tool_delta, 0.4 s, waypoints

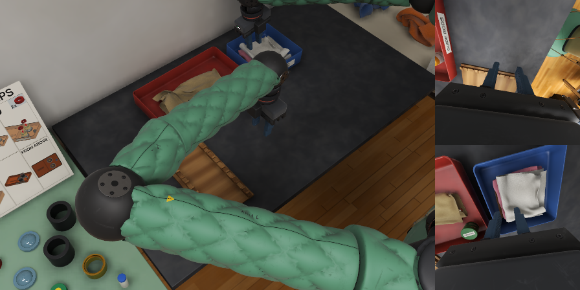R 118 985 1133, 11 99 9, 77 -14 62, 28. L 118 939 747, 0 100 0, 63 0 -78, 36. Base. Camera 1091, 0 81 59, 100 0 0

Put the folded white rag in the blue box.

R471525489500500500568 L481505494500500500548 B500500500
